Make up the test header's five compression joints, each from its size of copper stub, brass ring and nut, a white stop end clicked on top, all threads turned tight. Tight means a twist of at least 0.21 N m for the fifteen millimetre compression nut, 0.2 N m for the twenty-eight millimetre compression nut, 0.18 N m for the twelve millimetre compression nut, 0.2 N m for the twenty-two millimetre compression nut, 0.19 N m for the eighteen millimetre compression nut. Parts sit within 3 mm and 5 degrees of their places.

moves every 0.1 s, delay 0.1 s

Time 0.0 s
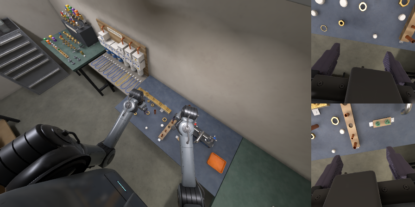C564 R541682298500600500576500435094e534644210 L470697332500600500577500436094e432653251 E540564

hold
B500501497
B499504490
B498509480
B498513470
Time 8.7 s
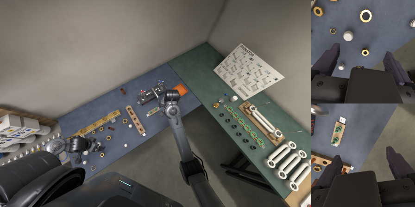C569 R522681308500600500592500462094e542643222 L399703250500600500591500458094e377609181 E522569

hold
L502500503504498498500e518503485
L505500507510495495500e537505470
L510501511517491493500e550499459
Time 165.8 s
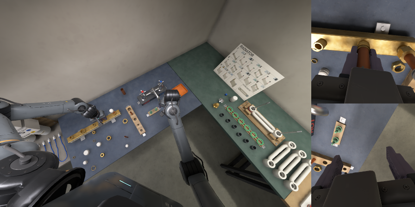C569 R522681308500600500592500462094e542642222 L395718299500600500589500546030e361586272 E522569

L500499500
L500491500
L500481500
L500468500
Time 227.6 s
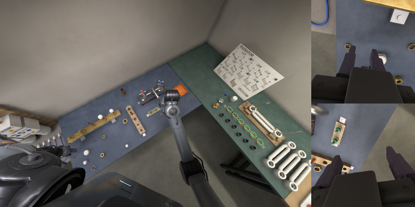C569 R522681308500600500592500462094e542642222 L345723236500600499585500553032e354580261 E522569

L488515478
L494509488
L497503495
hold
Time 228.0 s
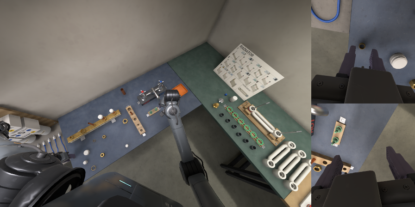C569 R522681308500600500592500462094e542642222 L341728227500600500585500553032e356591258 E522569

hold
hold
L499509501
L499517501
L501519500
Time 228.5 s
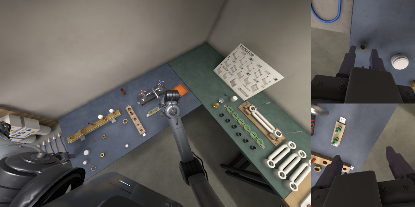C569 R522681308500600500592500462094e542642222 L340730227500600500585500553032e356593258 E522569

L500515500
L500508500
hold
L499500500
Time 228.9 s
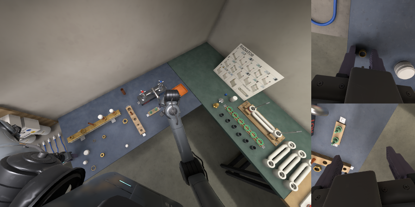C569 R522681308500600500592500462094e542642222 L341736227500600500585500553032e358599257 E522569

L499500500500500500468
L500500500
hold
hold
hold
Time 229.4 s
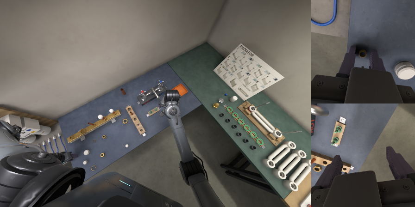C569 R522681308500600500592500462094e542642222 L340736227500600500585500553032e358599257 E522569

hold
hold
hold
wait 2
L500492501
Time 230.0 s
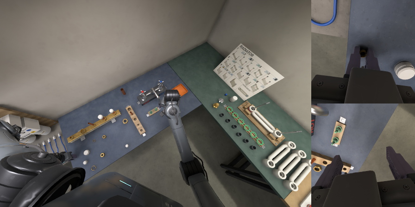C569 R522681308500600500592500462094e542642222 L340736227500600500585500553015e358599257 E522569

L502482504
L508476516
L516474529
L522472539
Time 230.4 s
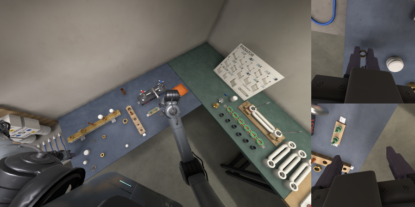C569 R522681308500600500592500462094e542642222 L343728232499600500585500553015e356591259 E522569

L526469546
L527467548
L527467548
L527467548
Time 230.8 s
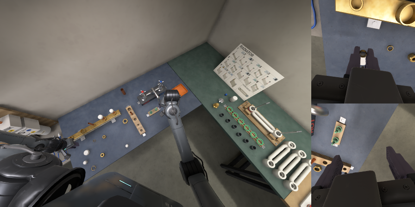C569 R522681308500600500592500462094e542642222 L354714252500600500585500553015e353571261 E522569

L527468548
L527470548
L526474547
L524485544
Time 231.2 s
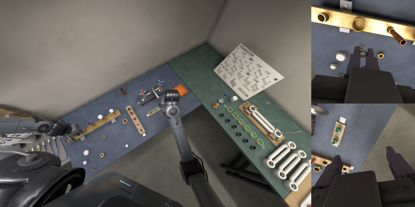C569 R522681308500600500592500462094e542642222 L366700273500600500585500553015e352558258 E522569

L521497537
L515503526
L509504515
L503503506
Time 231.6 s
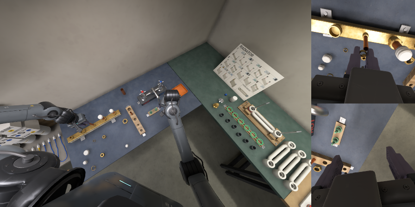C569 R522681308500600500592500462094e542642222 L374698287500600500585500553015e353561260 E522569

L501501502
hold
L500500500
L500501500
L500503500
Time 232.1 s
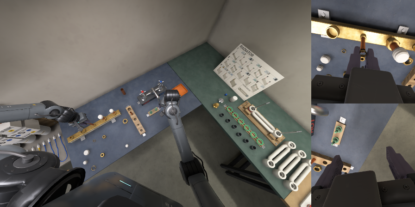C569 R522681308500600500592500462094e542642222 L375699288500600500585500553015e353562261 E522569

L499504500
L499505500
L500504500
L501504499
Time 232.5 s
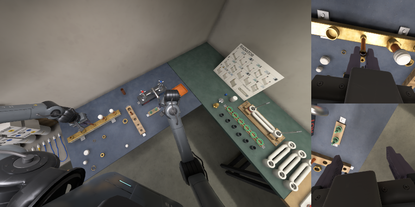C569 R522681308500600500592500462094e542642222 L375701288500600500585500553015e353564262 E522569

L500504499
L500504500
L500504500
L500504500
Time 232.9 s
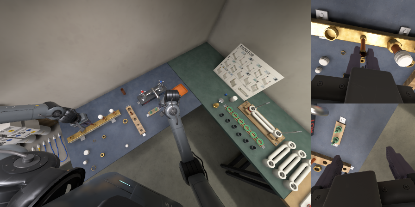C569 R522681308500600500592500462094e542642222 L375702288500600500585500553015e353565262 E522569

L500503500
L500502500
hold
hold
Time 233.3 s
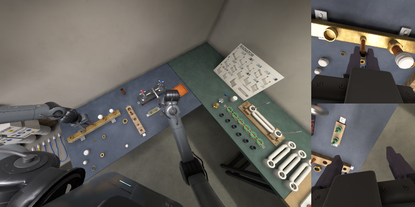C569 R522681308500600500592500462094e542642222 L375704288500600500585500553015e354566263 E522569

hold
L500508500
L500518500
L500525500
L500528500
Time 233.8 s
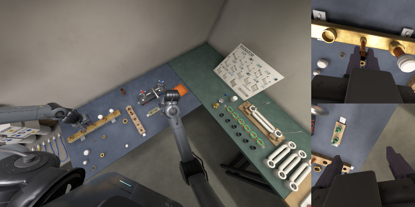C569 R522681308500600500592500462094e542642222 L375707288500600500585500553015e354569264 E522569

L500524500
L500516500
L500508500
hold
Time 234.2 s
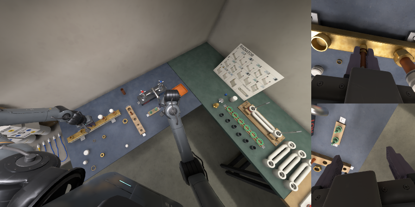C569 R522681308500600500592500462094e542642222 L375718288500600500585500553015e356578267 E522569

hold
L500500500500500500510
hold
hold
hold
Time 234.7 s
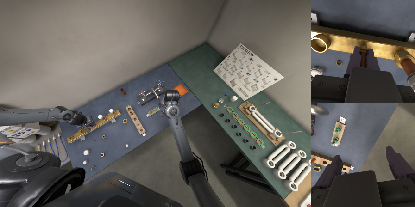C569 R522681308500600500592500462094e542642222 L375718288500600500585500553015e356578267 E522569

L500499500
L500492500
L500483500
L500469501
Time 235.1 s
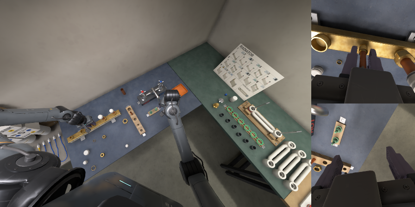C569 R522681308500600500592500462094e542642222 L375717288500600500585500553025e356577266 E522569

L500459500500500500516
L501460498500502500500
L505469494500505500500
L513486485500512499500
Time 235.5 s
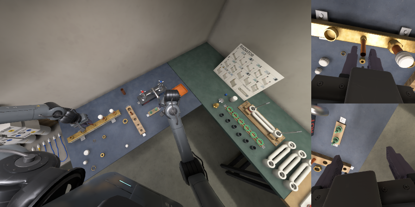C569 R522681308500600500592500462094e542642222 L375701288500600500585500552027e353564262 E522569

L520503477500519499500
L524522471500523500500
L526536471500524500500
L524544473500523500500
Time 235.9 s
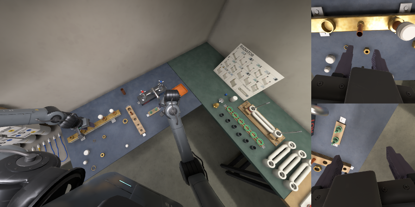C569 R522681308500600500592500462094e542642222 L382701279500600500596500529041e353564262 E522569

L520546477500520500500
L516541481500516500500
L513532485500512500500
L508522490500508500500e508521506
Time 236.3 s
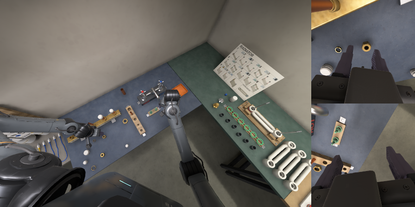C569 R522681308500600500592500462094e542642222 L392721269500600500600500498041e357582266 E522569

L505513495500505500500
L503505499
L500501498
hold
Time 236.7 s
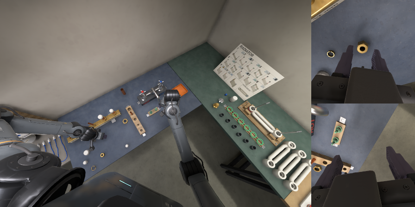C569 R522681308500600500592500462094e542642222 L394727266500600500599500490041e359589268 E522569

hold
L500505501
L500510501
L500515500
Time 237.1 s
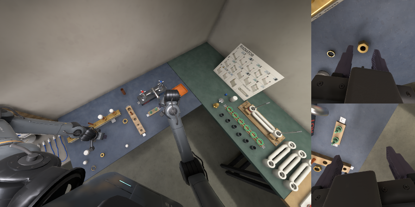C569 R522681308500600500592500462094e542642222 L394728266500600500599500490041e359590268 E522569

L499517500
L500514500
L500509500
hold
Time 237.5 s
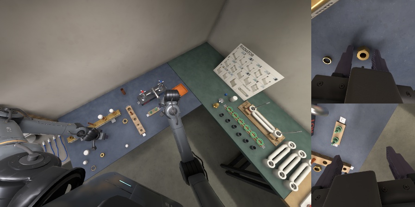C569 R522681308500600500592500462094e542642222 L394735266500600500599500490041e362595268 E522569

L500501500
L500500500500500500460
hold
hold
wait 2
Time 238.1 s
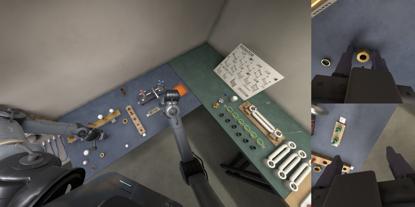C569 R522681308500600500592500462094e542642222 L394736266500600500599500490041e362596268 E522569

hold
hold
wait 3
L500491500
L498480502500498500500
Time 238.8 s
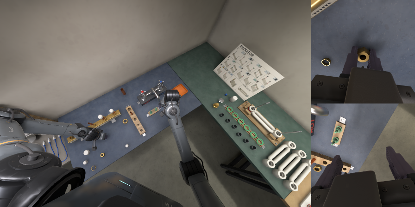C569 R522681308500600500592500462094e542642222 L394736266500600500599500490024e362596268 E522569

L491466510500491500500
L485455517500483500500
L482448521500478500500
L481446523500476500500
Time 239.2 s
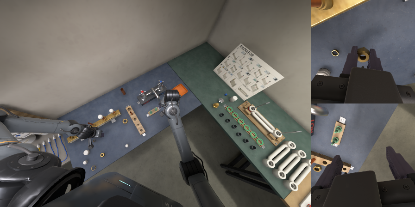C569 R522681308500600500592500462094e542642222 L390722270500600500600500504024e357583267 E522569

L479449524500475500500
L478456526500473500500
L476472527500471500500
L477489527500472500500
